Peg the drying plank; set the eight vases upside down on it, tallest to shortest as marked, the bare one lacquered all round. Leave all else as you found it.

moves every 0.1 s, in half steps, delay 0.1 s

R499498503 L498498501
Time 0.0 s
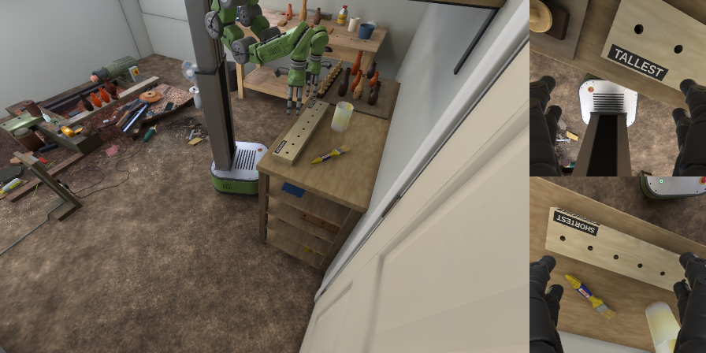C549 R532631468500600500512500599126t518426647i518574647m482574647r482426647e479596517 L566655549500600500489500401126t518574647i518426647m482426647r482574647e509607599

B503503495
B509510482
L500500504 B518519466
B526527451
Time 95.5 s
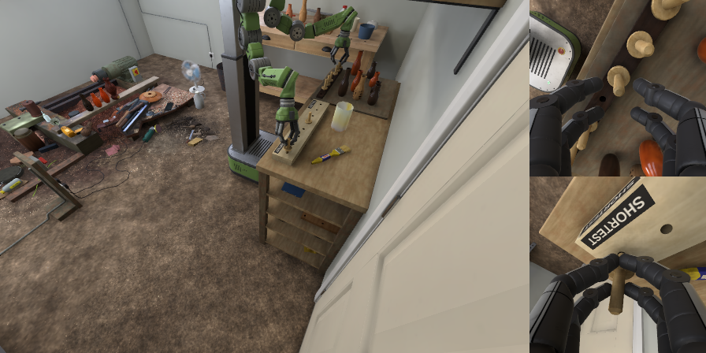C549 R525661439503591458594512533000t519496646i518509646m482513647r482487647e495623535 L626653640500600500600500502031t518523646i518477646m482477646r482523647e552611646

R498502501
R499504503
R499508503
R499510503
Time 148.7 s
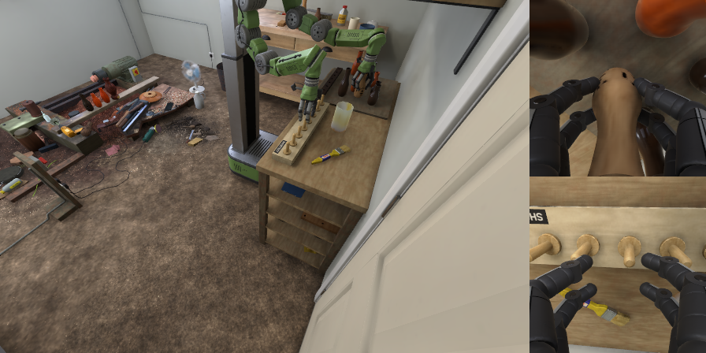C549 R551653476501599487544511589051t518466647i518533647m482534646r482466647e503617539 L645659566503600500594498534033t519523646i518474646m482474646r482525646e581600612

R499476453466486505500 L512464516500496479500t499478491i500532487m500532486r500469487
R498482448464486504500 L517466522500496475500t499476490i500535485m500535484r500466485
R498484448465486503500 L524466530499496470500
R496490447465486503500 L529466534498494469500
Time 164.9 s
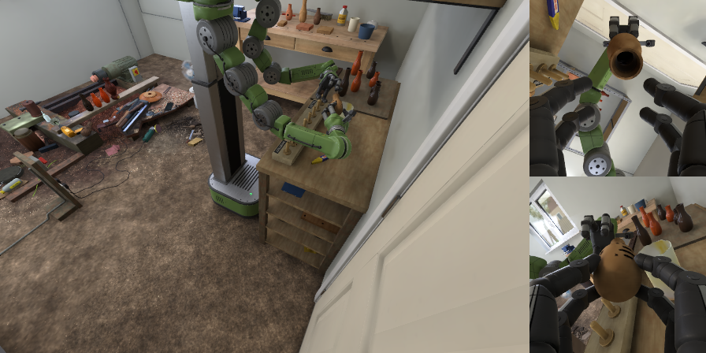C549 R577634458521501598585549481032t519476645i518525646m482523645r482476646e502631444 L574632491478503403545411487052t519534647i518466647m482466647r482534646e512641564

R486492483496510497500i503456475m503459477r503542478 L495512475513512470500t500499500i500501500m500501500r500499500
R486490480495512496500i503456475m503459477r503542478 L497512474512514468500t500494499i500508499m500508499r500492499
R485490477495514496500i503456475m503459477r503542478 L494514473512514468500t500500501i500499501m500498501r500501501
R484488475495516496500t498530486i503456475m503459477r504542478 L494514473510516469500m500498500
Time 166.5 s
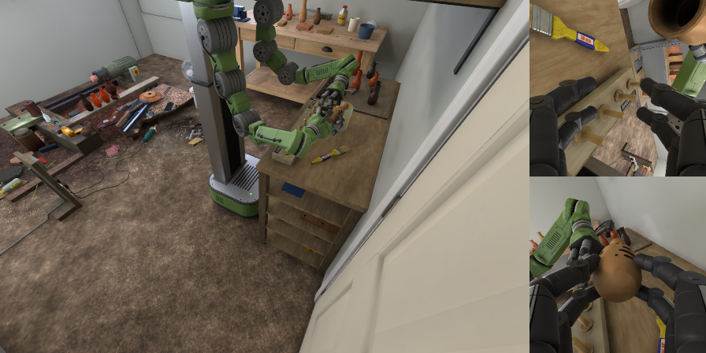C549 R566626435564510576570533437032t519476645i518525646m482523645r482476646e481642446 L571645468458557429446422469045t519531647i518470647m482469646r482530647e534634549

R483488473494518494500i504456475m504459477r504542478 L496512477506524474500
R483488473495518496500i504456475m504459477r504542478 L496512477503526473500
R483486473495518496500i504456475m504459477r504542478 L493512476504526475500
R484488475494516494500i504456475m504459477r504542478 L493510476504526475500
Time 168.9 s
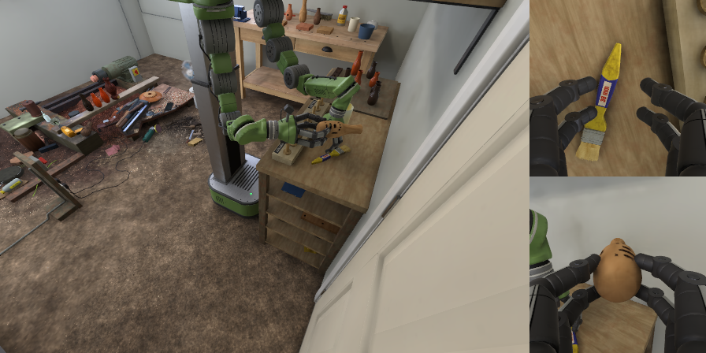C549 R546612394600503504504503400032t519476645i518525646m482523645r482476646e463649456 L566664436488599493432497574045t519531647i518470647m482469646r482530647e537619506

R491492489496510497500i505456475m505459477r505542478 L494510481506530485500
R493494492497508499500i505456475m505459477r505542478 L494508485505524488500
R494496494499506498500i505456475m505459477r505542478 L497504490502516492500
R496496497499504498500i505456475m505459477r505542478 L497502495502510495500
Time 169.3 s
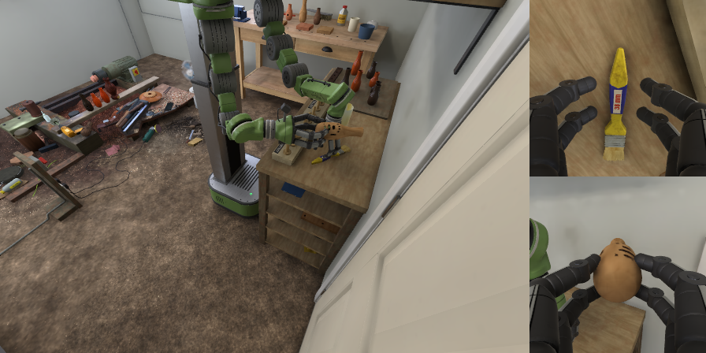C549 R545611391600501496496501400032t519476645i518525646m482523645r482476646e463649457 L565667431497600499450499587045t519531647i518470647m482469646r482530647e534615501

R498496501i505456474m505459476r505542478
Ri505456474m505459476r505542478 L499500503
Ri505456475m505459476r505542478
Rt498530486i505456475m505459476r505542478
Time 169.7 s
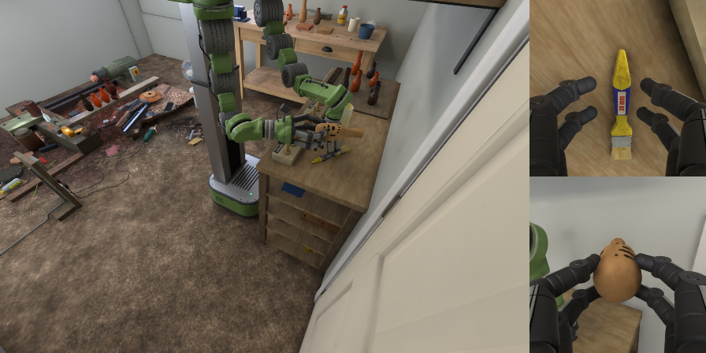C549 R544611390600500495495500400032t519476645i518524646m482523645r482476646e462649458 L565668430500600500454500589045t519531647i518470647m482469646r482530647e534615500

Ri505456475m505459476r505542478
Ri505456475m505459476r505542478
Ri505456475m505459476r505542478
R500498504i505456475m505459476r505542478
Ri505456475m505459476r505542478
Ri505456475m505459476r505542478
Ri505456475m505459476r505542478
Ri505456475m505459476r505542478
Ri505456475m505459476r505542478 L499506507
Ri505456475m505459476r505542478 L502518512499498498500
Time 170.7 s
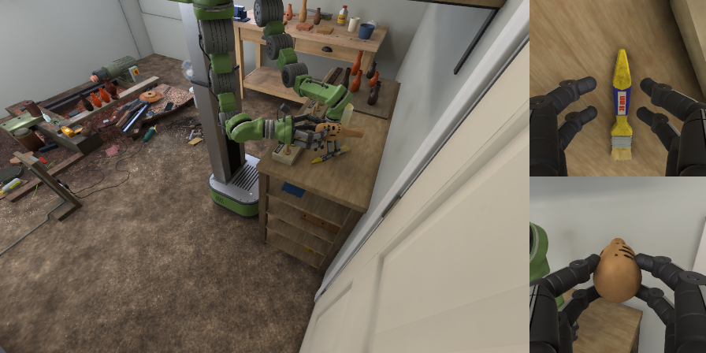C549 R544611390600500495495500400032t519476645i518524646m482523645r482476646e462649458 L565668430500600500454500589045t519531647i518470647m482469646r482530647e534615500

Ri505456475m505459476r505542478 L503528514499496498500
Ri505456475m505459476r505542478 L502534512500496500500
Ri505456475m505459476r505542478 L500534509
Ri505456475m505459476r506542478 L500530504t500498500i500502500m500501500r500498500
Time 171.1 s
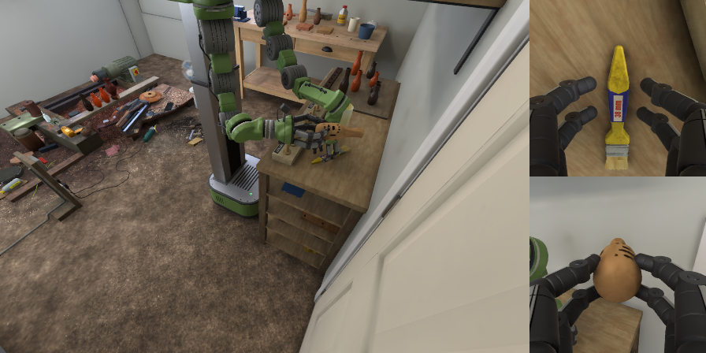C549 R544611390600500495495500400032t519476645i518524646m482523645r482476646e463649458 L566675432500600500452500588045t519531647i518470647m482469646r482530647e534618502

Ri505456475m505459476r506542478 L499522503t500495500i500506500m500504500r500495500
Ri505456475m505459476r506542478 L499516503t500495500r500495500
Ri505456475m505459476r506542478 L499508503t500494500i500506500m500505500r500495500
Ri505456475m505459476r506542478 Lt500494500i500506500m500504500r500495500
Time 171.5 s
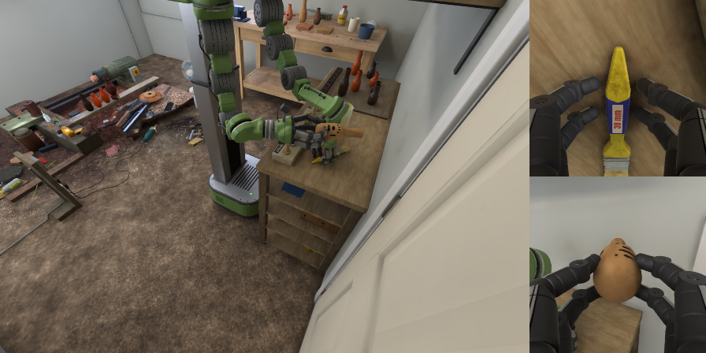C549 R544611390600500495495500400032t519476645i518524646m482523645r482476646e462649458 L566679432500600500452500588036t519526647i518474647m482472646r482526647e534619502

Ri505456475m505459476r506542478 Lt500494500i500505500m500504500r500495500
Ri505456475m505459476r506542478 Lt500494500i500506500m500504500r500495500
Ri505456475m506459476r506542478 Lt500494500i500506500m500504500r500495500
Ri505456475m506459476r506542478 Lt500494500i500506500m500504500r500495500
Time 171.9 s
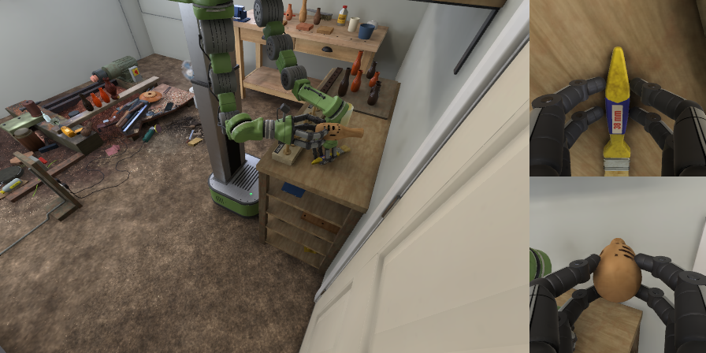C549 R544611390600500495495500400032t519476645i518524646m482523645r482476646e463649458 L566679432500600500452500588023t519519647i518480647m482477646r482521647e534619502

Ri506456474m506459476r506542478 L497500504t500500499i500501500m500504501r500495500
Ri506456474m506459476r506542478 Lm500504500r500498499
Ri506456475m506459476r506542478 Lt500497499i500503499m500501500
Ri506456475m506459476r506542478 Lt500486496i500518494m500514495r500485494
Ri506456474m506459476r506542478 Lt500475489i500534483m500530485r500468484
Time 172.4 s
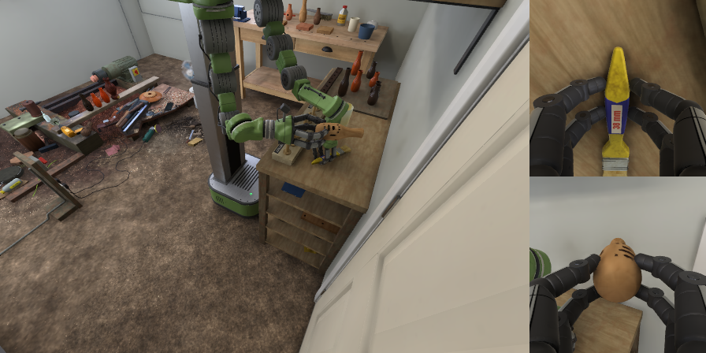C549 R544611390600500495495500400032t519476645i518524646m482523645r482476646e463649458 L566679432500600500452500588023t519519647i518480647m482480647r482519647e534619503

Ri506456474m506459476r506542478 Lt500467481i500546470m500543473r500456472
Ri506456474m506459476r506542478 Lr500458473
R501498506502500499500i506456475m506459476r506542478 L499486503
R504500507504500500500i506456475m506459476r506542478 L499470503t500470483i500545472r500459474
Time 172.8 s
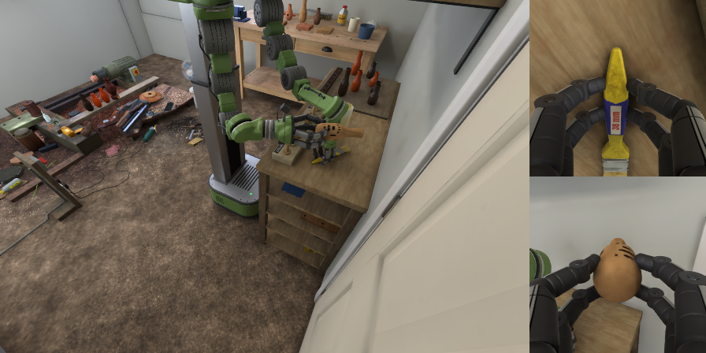C549 R544611390600500495495500400032t519476645i518524646m482523645r482476646e462649458 L566679432500600500452500588017t519515646i518481646m482481646r482515646e534619503

R508504509509498500500i506456474m506459476r506542478 L501454502497498502500i500546471
R511506512514498501500i506456474m506459476r506542478 L503446501493496504500
R516510516519498501500i506456474m506459476r506542478 L508438502486492508500
R520512519522496502500i506456474m506459476r506542478 L511432503481488511500
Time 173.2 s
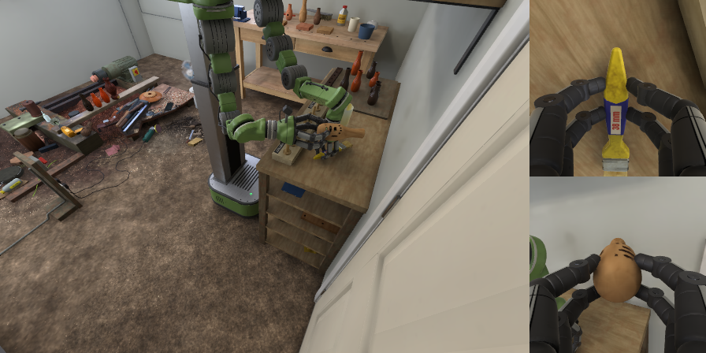C549 R547612392600501496496509401032t519476645i518524646m482523645r482476646e463649459 L567670432498600496450503586017t519515646i518481646m482481646r482516646e534618503

R522514522523496501500i506456474m506459476r506542478 L515426510476484514500
R524514523524496502500i506456474m506459476r506542478 L518422515472482516500
R525514525524496502500i506456474m506459476r506542478 L519422521472482516500
R526514529526496501500i506456474m506459476r506542478 L519422526472484516500
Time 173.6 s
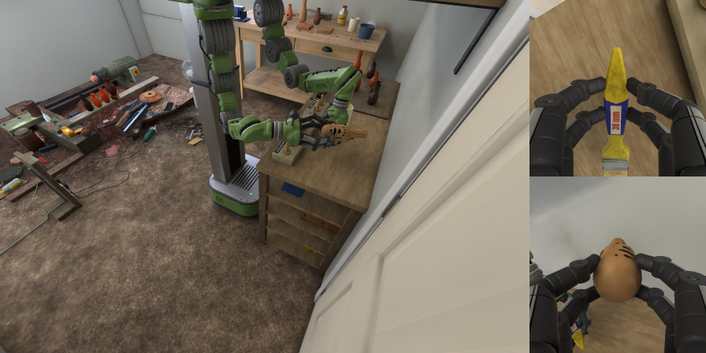C549 R552616396600503499498527404032t519476645i518524646m482523645r482476646e463649460 L570653433490596476439513578017t519515646i518481646m482481646r482516646e538620509

R527516531526496501500i506456474m506459476r506542478e501500506 L520424532472484516500e524510535
R528514530526496501500t497530486i506456474m506459476r506542478 L521424534472484516500e525512536
R530514533526496501500i506456474m506459476r506542478 L523426537472484516500
R532516537526496501500i506456474m506458476r506542478 L524430542473482517500
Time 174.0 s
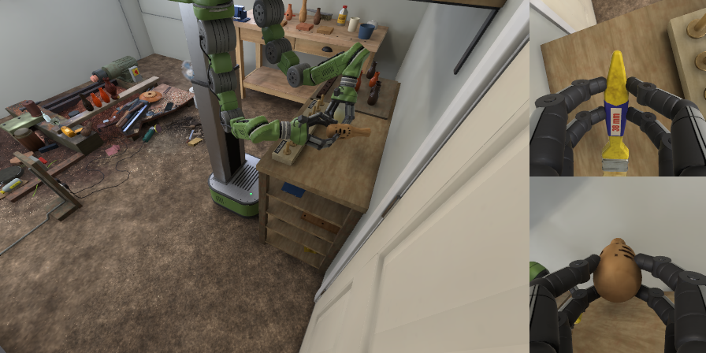C549 R558620402600504503501546411032t518476646i518524646m482523645r482476646e464650463 L575637439484587454428521566016t519514646i518482646m482481646r482516646e542622517

R534516540525496500500i506456474m506458476r506542478 L526434545473482517500
R534514543523496501500i506456475m506458476r506542479 L527434547472484516500
R534516545524496502500i506456475m506458476r506542479 L526438550472484516500
R538514547526496501500i506456474m506458476r506542478 L525442552472484516500
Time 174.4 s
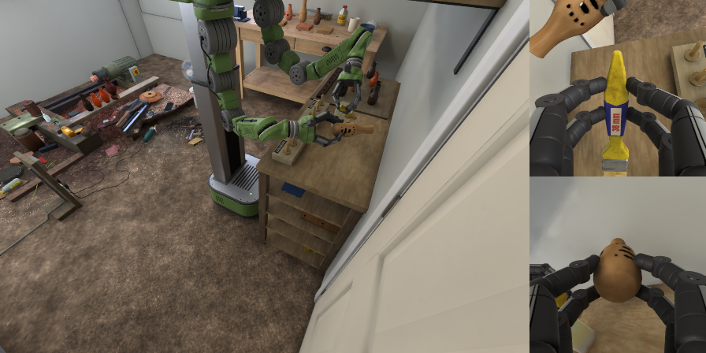C549 R566623411600504507503562422032t518476646i518524646m482523645r482476646e464650466 L580622448481573434417524551016t519514646i518482646m482481646r482516646e546624527

R540516551526496501500i506456475m506458476r506542478 L523446553472484516500
R542516554526496501500i506456475m506458476r506542478 L524450555472484516500
R543514556526496501500i506456475m506458476r506542478 L526456559472482516500
R543514556524496502500i506456475m506458476r506542478 L527462560470482517500
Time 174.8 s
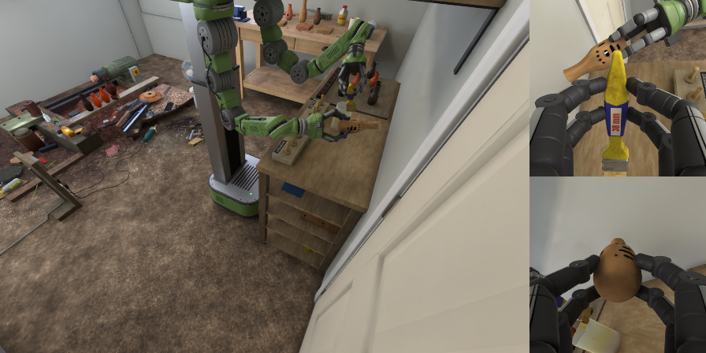C549 R576627422599504510504577436032t518476646i518524646m482523645r482476646e464650469 L586610459483555418409523534016t519514646i518482646m482481646r482516646e548627538

R542514559523496501500i506456475m506458476r506542478 L525466561469484515500
R542516559523496501500i506456475m506458476r506542478e501498506 L525472564471484514500e492532546
R542516559523496501500i506456475m506458476r506542478 L524480567472484516500
R542514559523498501500i506456475m506458476r506542478 L522486568472484516500t499471484i501544472m501543473r501459474
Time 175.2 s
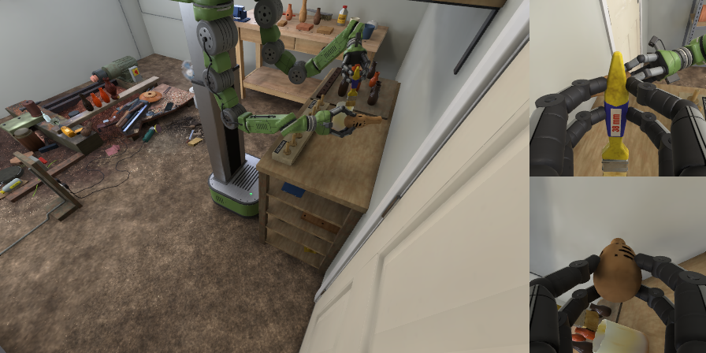C549 R586631435599503514505587451032t518476646i518524646m482523645r482476646e465650472 L592602473490534407403517517015t519514646i518483646m482481646r482516646e546633549

R541512557522498502500i506456475m506458476r506542478 L520490569472482516500
R538512555522496502500i506456475m506458476r506542478 L520496569472482516500
R533508546518496499500i506456475m506458476r506542478 L518502565474484515500
R526508538514498501500i506456475m506458476r506542478 L516504557476486511500
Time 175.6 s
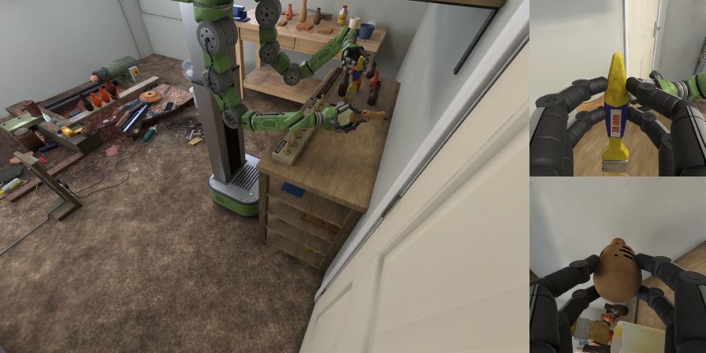C549 R595634447599501516505594467032t518476646i518524646m482523645r482476646e467650473 L598600488500513401400507501015t519514646i518483646m482481646r482516646e540640559

R518506529510498501500i506456475m506458476r506542478 L511506544482490508500
R513504518507498501500i506456475m506458476r506542478 L506506531488494507500
R505502509i506456475m506458476r506542479 L502502515493496504500
R499498503i506456475m506458476r506542479
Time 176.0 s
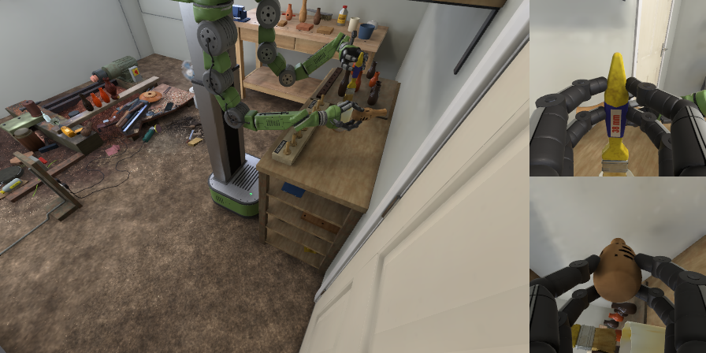C549 R599635453598500518504596473032t518476646i518524646m482523645r482476646e469650473 L601601497506501400400500494015t519514646i518483646m482481646r482516646e533643563

Ri506456475m506458476r506542478
Ri506456475m506458476r506542478
Ri506456475m506458476r506542478
Ri506456475m506458476r506542478
R497498499i506456475m506458476r506542478
R496498497i506456475m506458476r506542478 L496498497i501544472m501543472r501459474
Ri506456475m506458476r506542479
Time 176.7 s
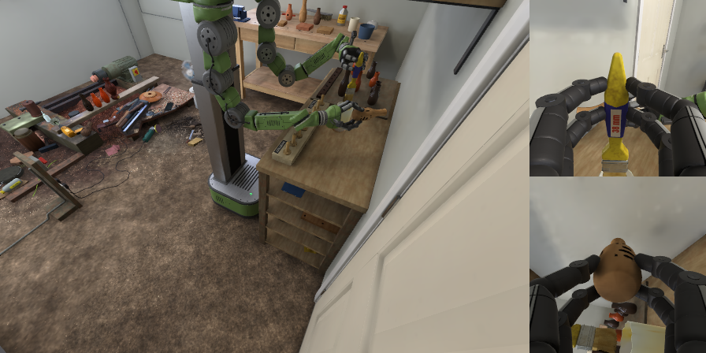C549 R599635453598500518504596473032t518476646i518524646m482523645r482476646e469650473 L601601496507500400400500493015t519514646i518483646m482481646r482516646e532644563

Ri506456475m506458476r506542479
Ri506456475m506458476r506542478
Ri506456475m506458476r506542478
R497500499510500501500i506456475m506458476r506542478 L496504500
R497500499532502505500i506456475m506458476r506542479 L495516498499500503500
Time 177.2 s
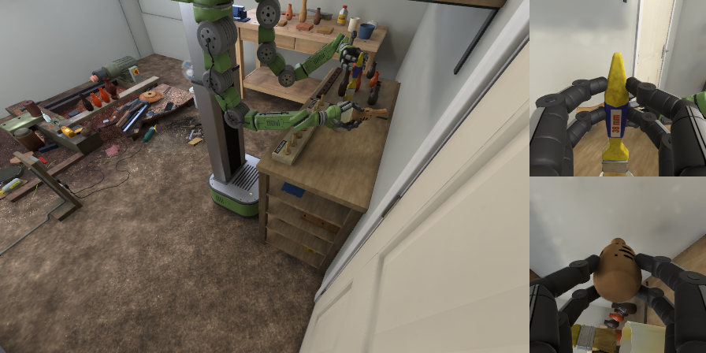C549 R599635452598500518504596473032t518476646i518524646m482523645r482476646e469650473 L601601496507500400400500493015t519514646i518483646m482481646r482516646e532644563

R497498499558502509500i506456475m506458476r506542479 L495532496
R498496501582500516500i506456475m506458476r506542478 L496552497
R498498501592500517500i506456475m506458476r506542478 L497570499i501543472m501543472r501459474
R498498501579500513500i506456475m506458476r506542478 L498580501t499472484i501543472m501543472r501459474
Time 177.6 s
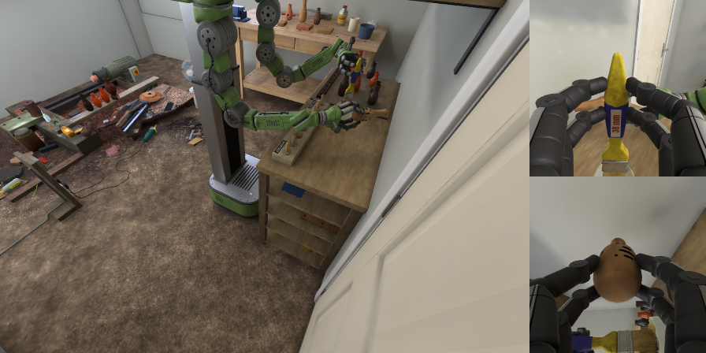C549 R599635452598501517497599514032t518476646i518524646m482523645r482476646e468649473 L600609495506500400400499494015t519514646i518483646m482481646r482516646e529646563

R498500501554500511500i506456475m506458476r506542478 L498580501i501543472m501543472r501459474
R497498499526500506500i506456475m506458476r506542478 L498576501i501543472m501543472r501459474
R497498499507500501500i506456475m506458476r506542479 L498568501i501543472m501543472r501459474
Ri506456475m506458476r506542479 L498550501i501543472m501543472r501459474
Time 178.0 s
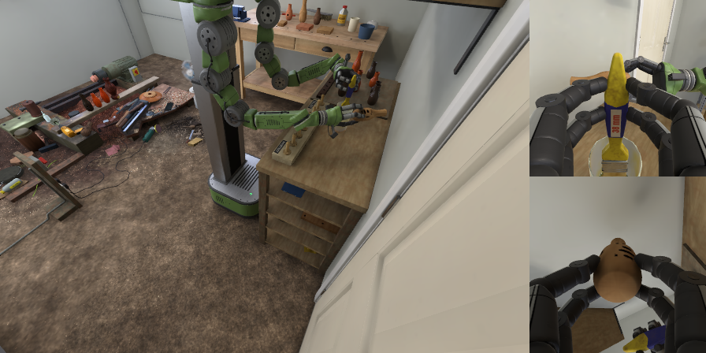C549 R599635452598501518489584554032t518476646i518524646m482523645r482476646e468648473 L600626496506500400400499494015t519514646i518483646m482481646r482516646e523649564

Ri506456475m506458476r506542478 L497524499i501543472m501543472r501459474
Ri506456475m506458476r506542478 L497492499i501543472m501543472r501459474
Ri506456475m506458476r506542478 L498462501i501543472m501543472r501459474
Ri506456475m506458476r506542478 L498436501i501543472m501543472r501459474
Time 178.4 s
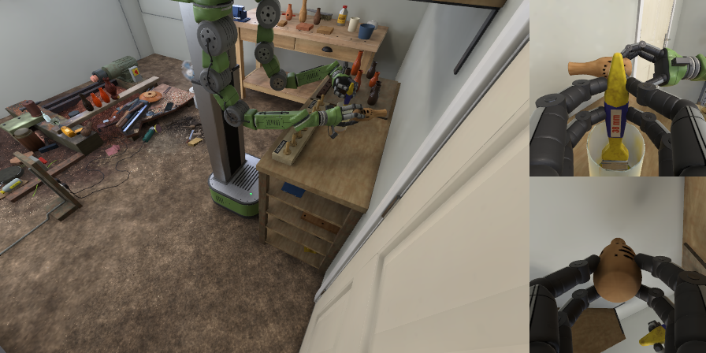C549 R599635452598501518490583554032t518476646i518524646m482523645r482476646e468648473 L600632495506500400400499494015t519514646i518483646m482481646r482516646e521650564

Ri506456475m506458476r506542478 L496420500i501543472m501543472r501459474
Ri506456475m506458476r506542478 L496410500i501543472m501543472r501459474
Ri506456475m506458476r506542478 L498410501i501543472m501543472r501459474
Ri506456475m506458476r506542478 L498416501i501543472m501543472r501459474
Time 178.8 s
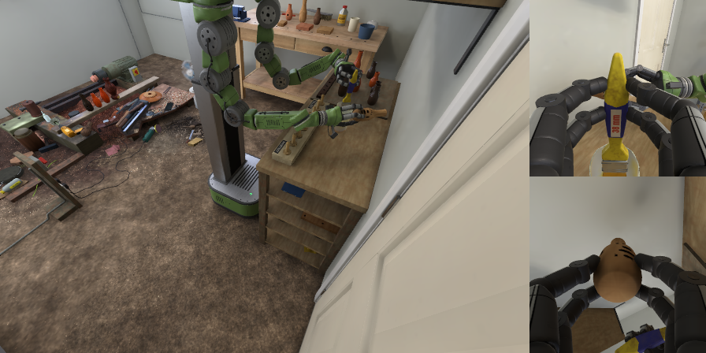C549 R599635452598501518490583554032t518476646i518524646m482523645r482476646e468648473 L600616496507500400400499493015t519514646i518483646m482481646r482516646e525647563

Ri506456475m506458476r506542478 L502426495i501543472m501543472r501459474
Ri506456475m506458476r506542478 L508442486499496498500t499472485i501543472m501543472r501459474
Ri506456475m506458476r506542478 L521460472500494500500i501543472m501543472r501459474
Ri506456475m506458476r506542478 L537472452500490500500i501543472m501543472r501459474
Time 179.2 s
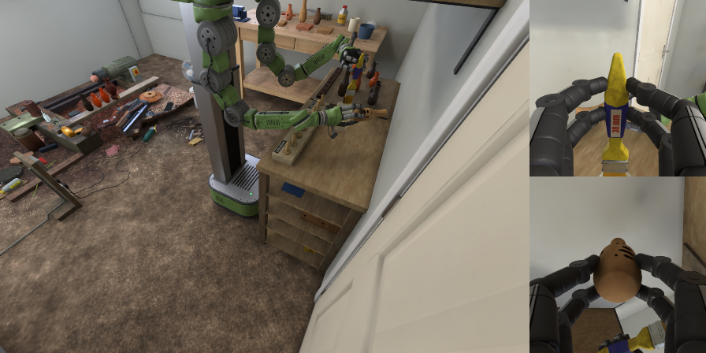C549 R599635452598501518490583554032t518476646i518524646m482523645r482476646e468648473 L601601494508500400400499492015t519514646i518483646m482481646r482516646e533643562

Ri506456475m506458476r506542478 L549480433500488500500i501543472m501543472r501459474
Ri506456475m506458476r506542478 L557486422499486498500i501543472m501543472r501459474
Ri506456475m506458476r506542478 L559490421499486498500i501543472m501543472r501459474
Ri506456475m506458476r506542478 L554494424500486500500i501543472m501543472r501459474
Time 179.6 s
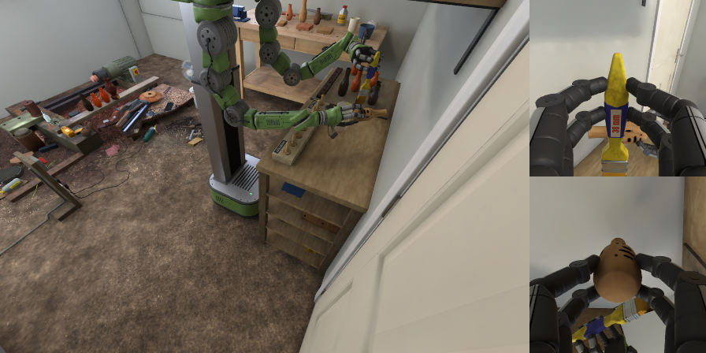C549 R599635452598501517490583554032t518476646i518524646m482523645r482476646e468648473 L612596481515500401401499485015t519514646i518483646m482481646r482516646e541639557

Ri506456475m506458476r506542478 L542494433500488500500i501543472m501543471r502459474
Ri506456475m506458476r506542478 L526496449500492500500i501543472m501543471r502459474
Ri506456475m506458476r506542478 L513498463500494500500i501543472m501543472r502459474
Ri506456475m506458476r506542478 L508500470i501543472m501543472r502459474
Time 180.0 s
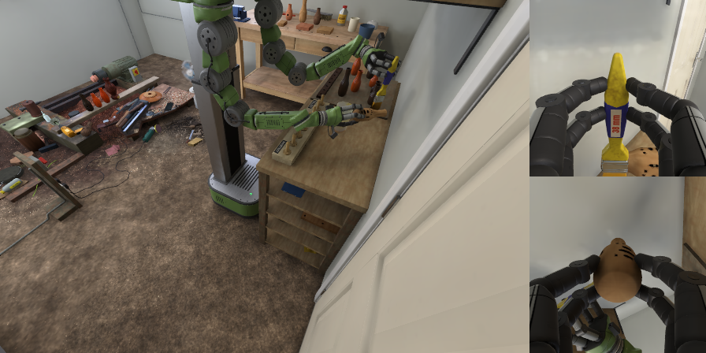C549 R599635452598501517490583554032t518476646i518524646m482523645r482476646e468648473 L622595466522500402402499478015t519514646i518483646m482481645r482516646e547635550

R498498501492500498500i506456475m506458476r506542478 L503500477i502543472m501543472r502459474
R498498501469500494500i506456475m506458476r506542478 L500500488i502543472m501543472r502459474
R498498501443500489500i506456475m506458476r506542478 L499498498i502543472m501543472r502459474
R498498501416498485500i506456475m506458476r506542478 Li502543472m501543472r502459474
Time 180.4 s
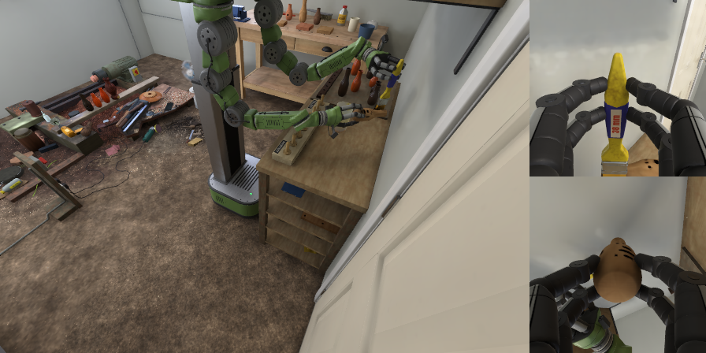C549 R599635452598501517491589545032t518476646i518524646m482523645r482476646e468648473 L624595461524501403403499476015t519514646i518483646m482481645r482516646e548634547

R497498502401498483500i506456475m506458476r506542478 Li502543472m501543472r502459474
R497498502394500479500i506456475m506458476r506542478 L497498502i502543472m502543472r502459474
R498498501394500479500i506456475m506458476r506542478 L497498502i502543472m502543472r502459474
R498498501394498479500i506456475m506458476r506542478 L497498504497500499500i502543472m502543472r502459474
